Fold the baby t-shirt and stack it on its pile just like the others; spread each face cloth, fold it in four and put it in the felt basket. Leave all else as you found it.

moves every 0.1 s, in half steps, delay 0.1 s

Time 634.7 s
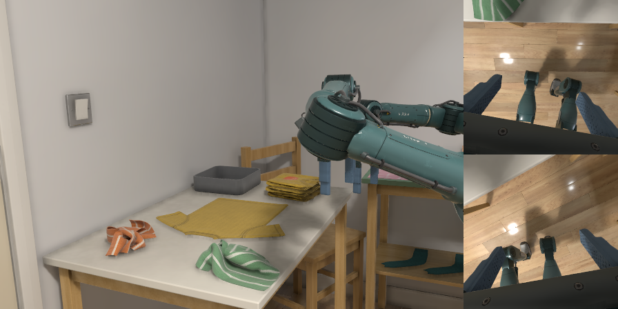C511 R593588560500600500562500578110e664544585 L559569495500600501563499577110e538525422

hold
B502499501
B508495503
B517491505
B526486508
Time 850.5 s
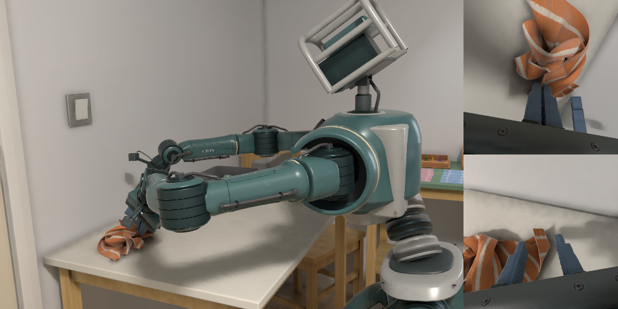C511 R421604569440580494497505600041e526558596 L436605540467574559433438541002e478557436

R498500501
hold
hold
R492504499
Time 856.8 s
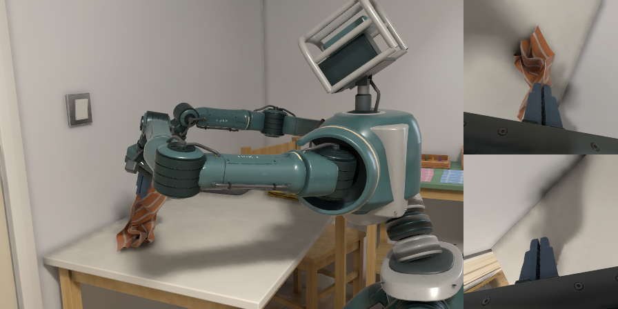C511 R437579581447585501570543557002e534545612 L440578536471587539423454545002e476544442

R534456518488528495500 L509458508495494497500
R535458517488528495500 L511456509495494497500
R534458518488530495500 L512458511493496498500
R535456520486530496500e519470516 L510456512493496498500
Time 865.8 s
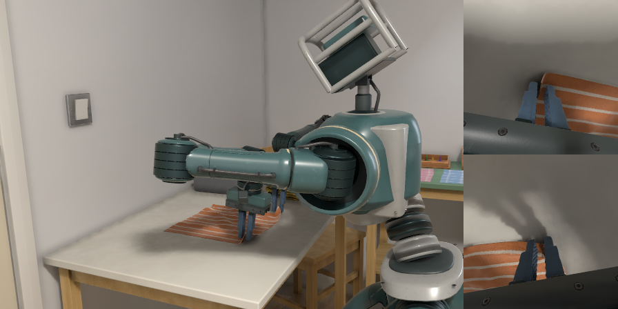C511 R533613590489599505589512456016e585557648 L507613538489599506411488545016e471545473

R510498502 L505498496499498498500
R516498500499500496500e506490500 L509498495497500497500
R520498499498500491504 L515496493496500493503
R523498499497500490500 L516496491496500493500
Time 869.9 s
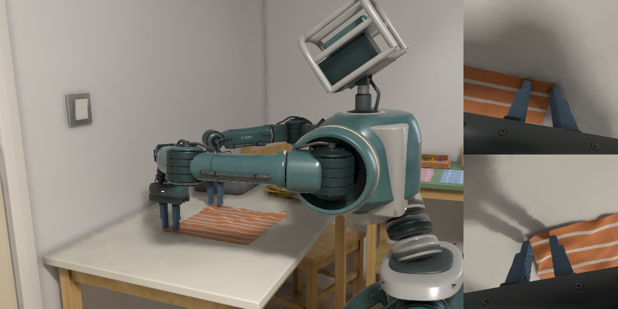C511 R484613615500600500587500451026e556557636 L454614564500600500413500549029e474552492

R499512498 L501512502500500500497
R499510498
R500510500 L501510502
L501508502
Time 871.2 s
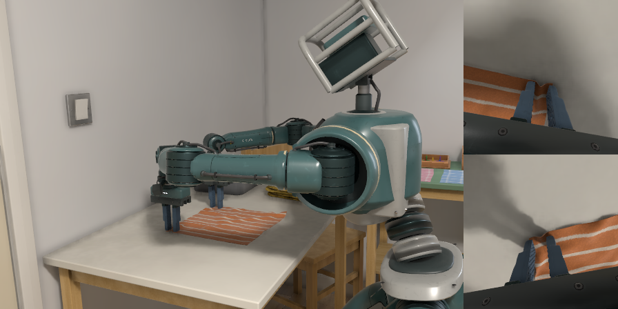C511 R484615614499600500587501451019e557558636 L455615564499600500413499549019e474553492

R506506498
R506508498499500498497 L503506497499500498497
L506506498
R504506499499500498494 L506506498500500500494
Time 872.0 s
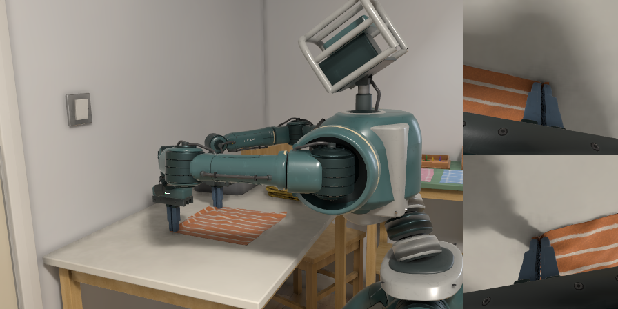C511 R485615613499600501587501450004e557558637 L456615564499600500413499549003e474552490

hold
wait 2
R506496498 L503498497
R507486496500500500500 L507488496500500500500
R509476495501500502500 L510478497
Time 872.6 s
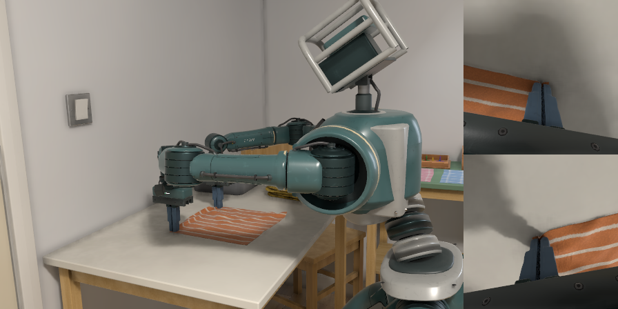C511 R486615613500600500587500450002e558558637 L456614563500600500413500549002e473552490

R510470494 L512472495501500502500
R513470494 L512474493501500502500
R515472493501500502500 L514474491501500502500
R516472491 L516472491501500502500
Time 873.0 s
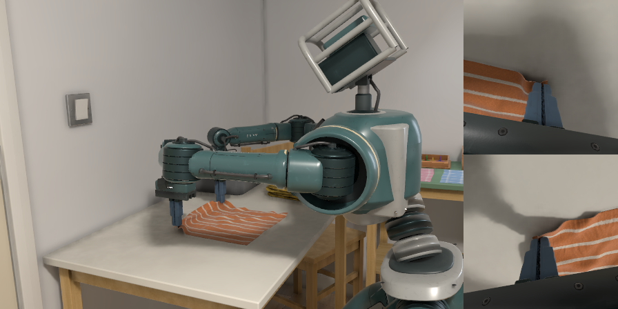C511 R488609612499600501587501450002e560555638 L459609562499600501413499549002e473549487

R518470490 L519472492501500504500
R522468489501500502500 L522470489501500504500
R525468487 L527468488501500504500
R530468485501498504500 L530466485503500503500
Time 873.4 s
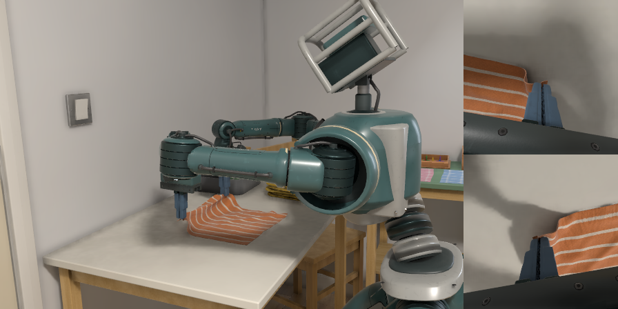C511 R492603610498600502587503450002e562553640 L463603560496600502413496549002e472546484

R533468483 L533466483503500503500
R534468482501500502500 L534468482502500506500
R536472480501500502500 L535470483502500506500
R537476482503500503500 L537476482501500504500
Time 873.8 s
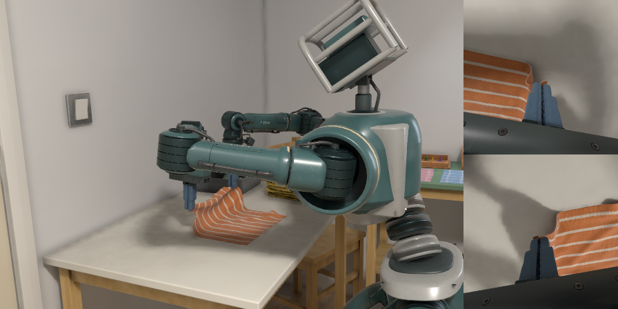C511 R499596606495600503587506451002e567550642 L470596556493600504413492549002e472541478

R537482482501500504500 L537480482503500503500
R536490480 L537490482504500505500
R534496482501500502500 L537496482502500506500
R534504482503500503500 L535504483501500504500
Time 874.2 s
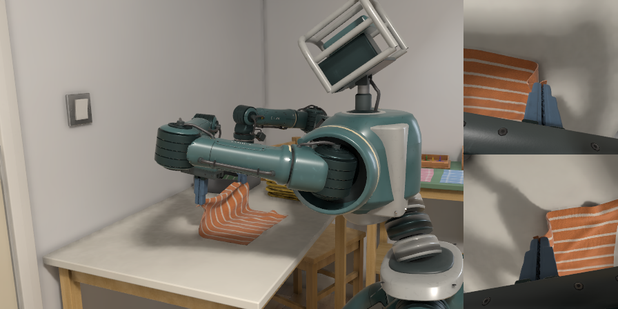C511 R507592602492600504587508451002e572548644 L478592552489599506414488549002e472539474

R534510482 L535508483501500504500
R535516483501500502500 L537514482502500506500
R535518483503500503500 L534518482504500505500
R534520482 L534520482503500503500
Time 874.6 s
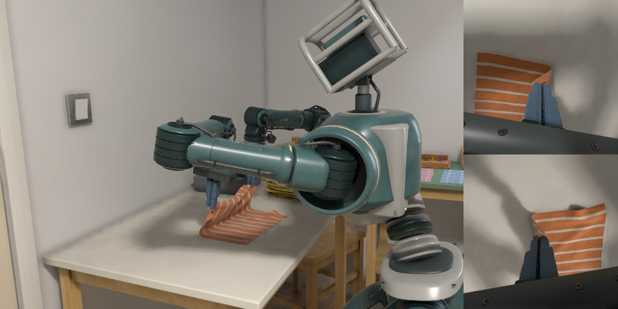C511 R514594598490599505587511451002e575549645 L486593548485599507414483548002e472538471

R533522483500498503500 L534522484501500504500e500498497
R531522484500498503500 L532522486501500504500
R528522487503500503500e515500506 L530520485504500505500
R525522487503500503500e511500504 L527522485503500503500
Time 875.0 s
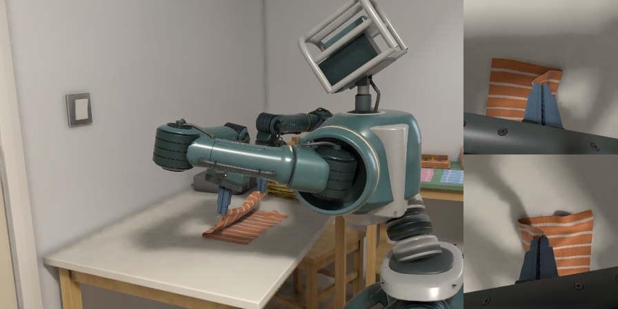C511 R522598594488599506587514452002e579551647 L493598544482598509415480548002e472538470

R524520488 L524520488501500504500
R522520489 L524520491
R522522489501500502500 L522522489501500502500
R518520490 L518520490501500502500
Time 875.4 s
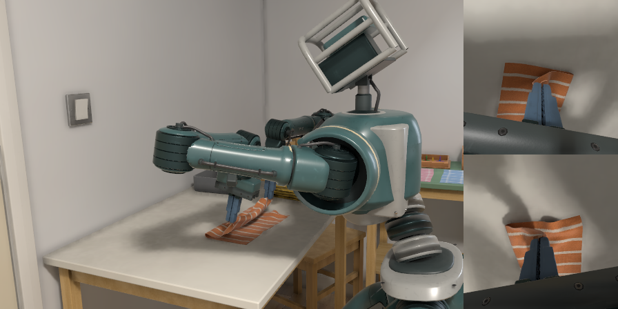C511 R527603591486599507586515452002e581552647 L498603541479597510415477548002e472540471

R516520491 L516520491501500502500
R515520493 L515520493501500502500
R512518493500500503500 L515518493
R507510496 L507510496
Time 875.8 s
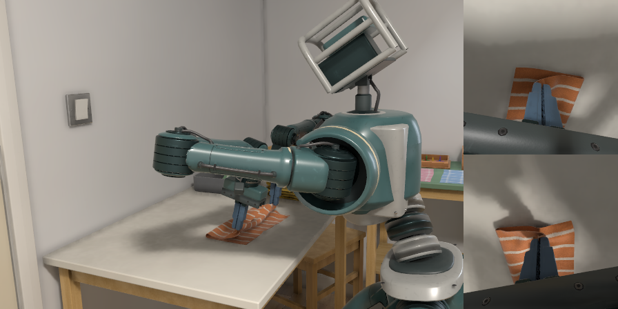C511 R531607590486599508586516452002e582554647 L502607539478597511416475547002e471542472

R503504500500500500500 L503504500
hold
L500500500
hold
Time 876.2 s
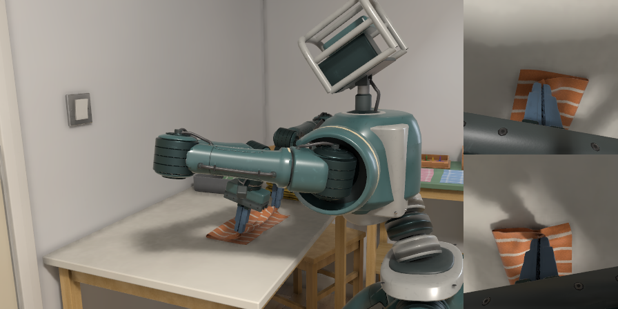C511 R532609589485599508586517452002e582555647 L503608539478597511416475547002e471543472

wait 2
L493498501500500503500
R497500500501502502500 L487496503501502504500
R496500501500504503500 L484498506501502504500
R498502501500504503500 L485498504502502506500
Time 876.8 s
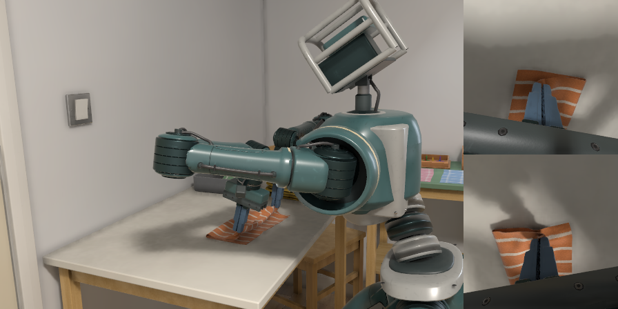C511 R531609589485598508586517452002e582555647 L502608539476596512416474548002e471543472

L490500503502502506500
R500504500501502502500 L494504500502502506500
R500510500 L499510498502502506500
R503514497 L502516499502500506500
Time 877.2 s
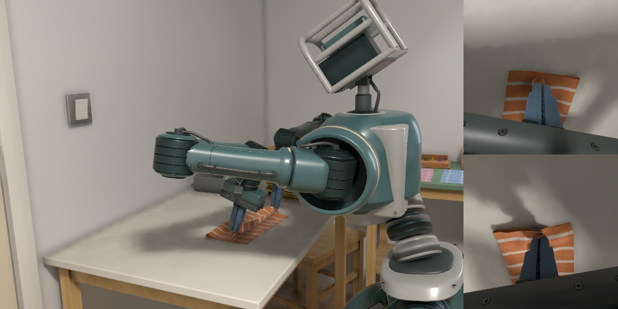C511 R531609589483598509585519450002e582555647 L499608540473595514418470549002e471543471

R504516499 L503518500502500506500
R504516499 L503518500
L502512499
L502504499501500502500
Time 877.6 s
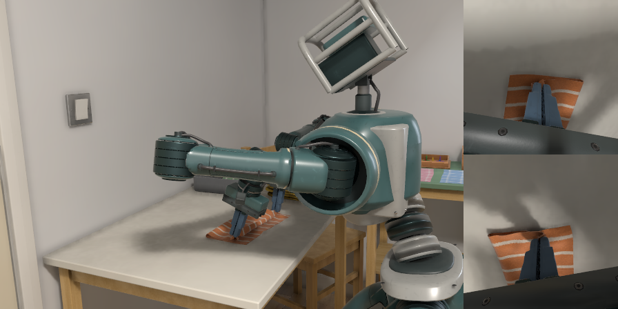C511 R532612589483598509584519450002e583557647 L500612540469594515419466548002e471545473

R500500500 L500500500
hold
hold
R500500500499500498510 L500500500499500498510
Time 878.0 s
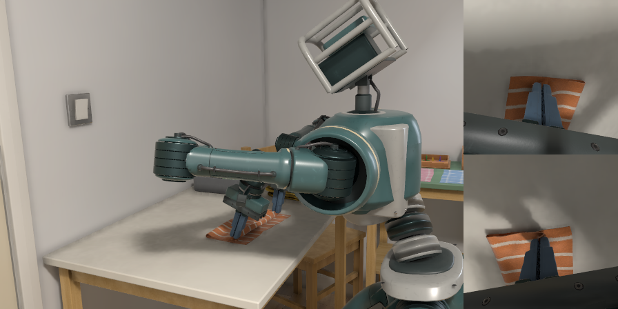C511 R532613589483598509584519450002e583557647 L500612540469594516420465548002e471545473

L501500502497500497511
R500502500499500498500 L501500502498500494500
R500502500499500498507 L500500500498500494506
R500502500497500497500 L502500499499500496500
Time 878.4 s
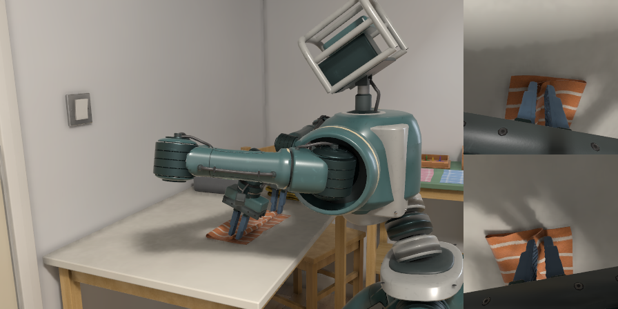C511 R532613589484598508585518450016e583557647 L500612540472595514419468549017e471545473

L503500497499500496500
R503502497498500494500 L507502496496500493500
R509502495495498491500 L509502495494500490503
R515502493494498490500 L514502491494500490500
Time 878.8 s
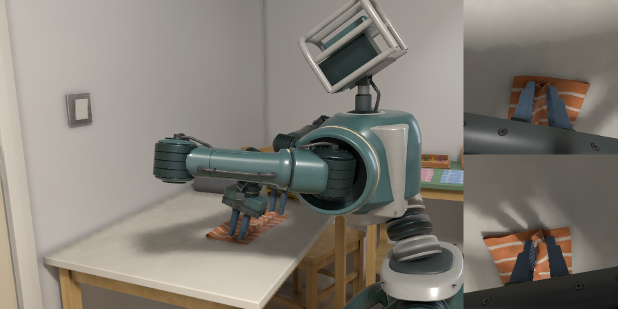C511 R532613589488599506585514450019e583558647 L501612539476596512417473549022e471545472

R518502490495500488503 L521504488495500488500e502500499
R521502488495500488500 L524504485495500488500e502500499
R522500489495500488500 L524502485495500488500e502502499
R524500488495500488500 L525500487494500490500e499504498
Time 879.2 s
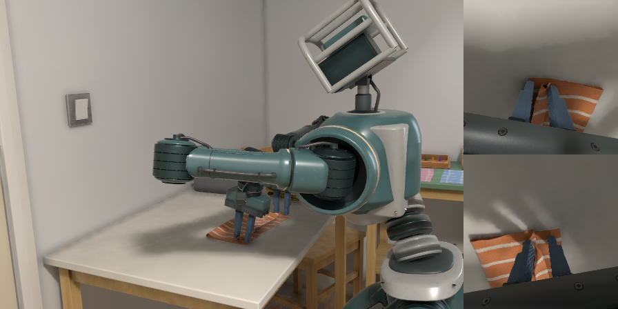C511 R537614586496600502586504450022e582558647 L505613536484598508415482550022e471545471

R524500488494500490500 L527498485494500490500
R521498488494500490500 L524498488495500488500
R516496491495500491500 L518496490497500490500
R509492495498500494500 L509492492496500493500
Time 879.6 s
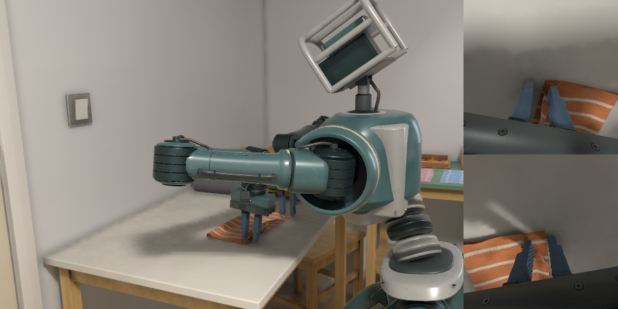C511 R541613584504600498586496450022e582558647 L511613533492600504414491551022e471546471

R502486499499500498503 L502486496496500495503
R498476501 L497478497497500497500
R497468503 L495470497
R495462504501500502500 L495464497500500497500
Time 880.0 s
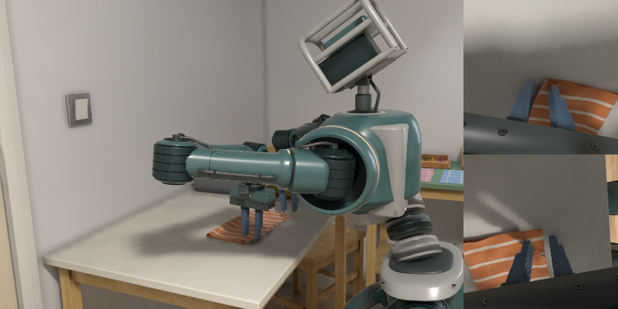C511 R542609584505600497586494450025e582557647 L511609532496600502414495551025e471545470

R494462505 L496464498499500496500
R494474502 L497476500
hold
hold
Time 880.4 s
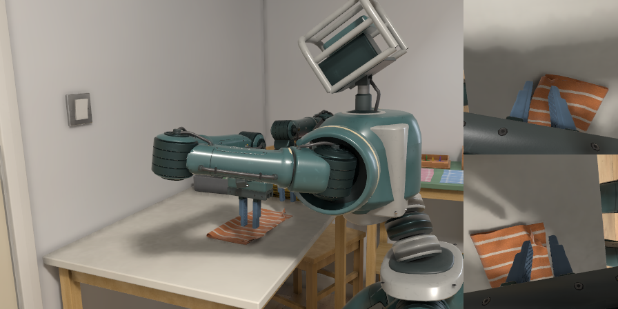C511 R541603584504600497586495450025e582553647 L510603532497600501414497551025e471542467

L500500500
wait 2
R494498502501490502503 L490490488500506500503
R491498505501478502500 L482478476500512500506
R488496505501472502500 L479472468499514498500
R487496506500470503500e499492498 L477472467497516500500
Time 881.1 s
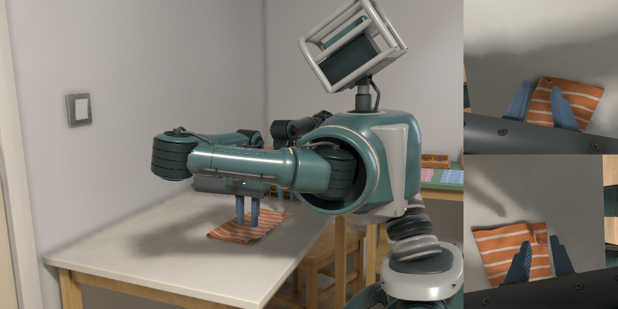C511 R540603585504600498590496457028e581553647 L508601530498600502416497555031e472541463

R487496506500470503500 L475474464499518498500e513488450
R487498506500468503503 L473474462499518498505
R487498506501466502500 L469474460499518498500
R487500506501466502500 L469474460497518500503
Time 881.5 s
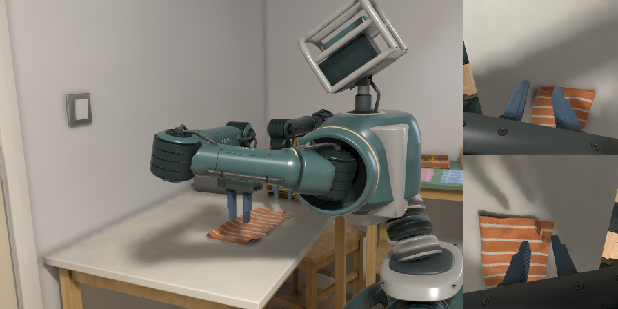C511 R537602586502600499598497478031e581552647 L503595522499600501424498565036e474539452

R487500506500464503500 L467474457497518500500
R487500506500464503504 L467478457499518498504
R488500505500464503500 L467480455499520498500
R488500505501464502500 L466482453499524498505
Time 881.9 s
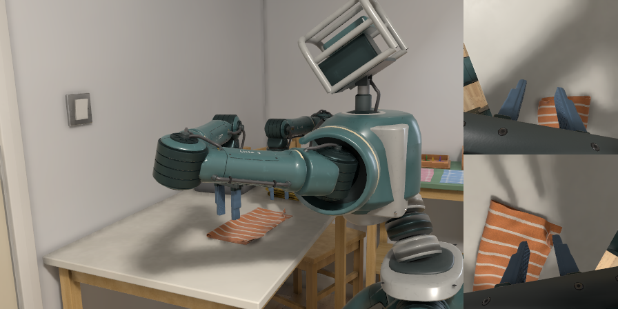C511 R534602587501600500600499505035e580553647 L496589513499600500434499575043e478540440

R488502505501464502500 L463484453499526498500
R488504505500462500500 L463484453498526501505
R488508505500462500500 L462484451498528501500
R488510505500464500503 L462486451500528500505
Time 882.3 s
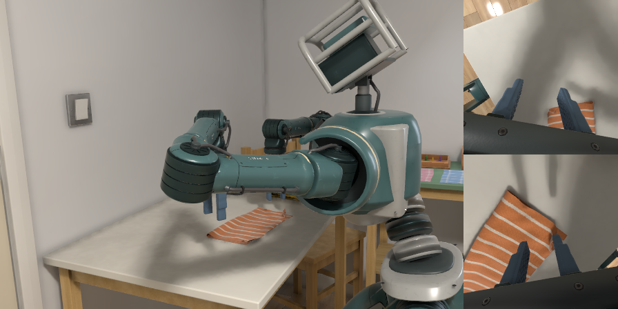C511 R531602588500600500595500532035e579554647 L488585503500600500449500586053e483543429

R490510503500466500500 L462488451499526498500
R490512503500464500500 L462488451497526500505
R490514503500466500500 L461490454500526500500
R493514504500468500500e496498498 L463490456500526500504
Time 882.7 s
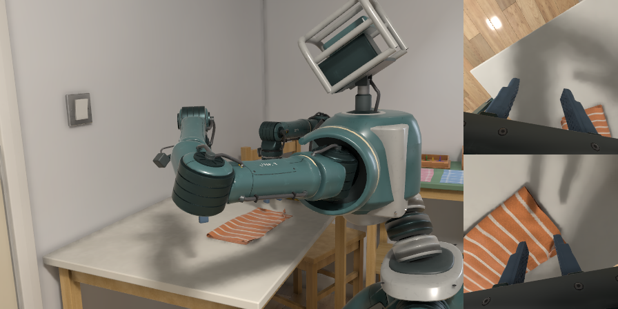C511 R529604589500600500582500557038e578555646 L479582493500600500467500594063e489545420

R493514504500468500500 L463492456500524500500e523502475
R493514504500470500500 L463494456498522501503
R493514501500472500503 L465496459498522501500
R494514502500474500500 L469498463500520500500
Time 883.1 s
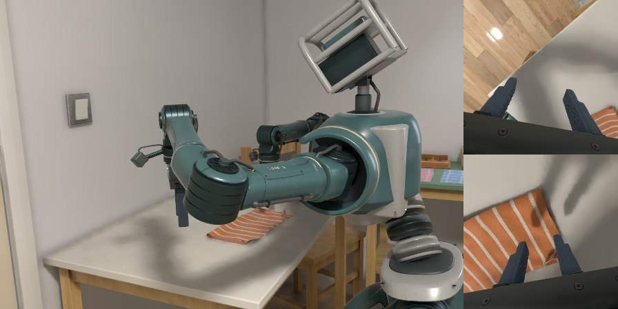C511 R527607590500600500567500575038e578555646 L470580483500600500485500599070e494546414

R497508503500484500500 L481498477500512500500
hold
R500500500
hold
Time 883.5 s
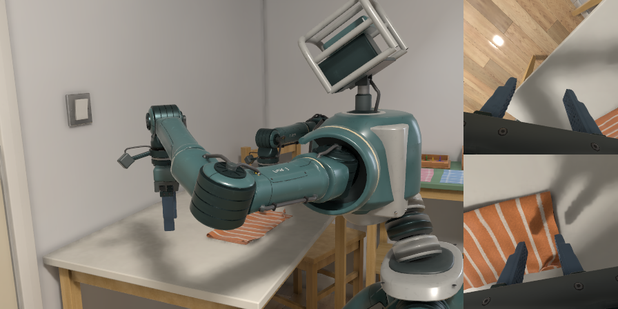C511 R527609590500600500557500582041e578556646 L466580478500600500494500600070e496547412

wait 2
R497506497500500500497
R496510493
R495514491
R495512491
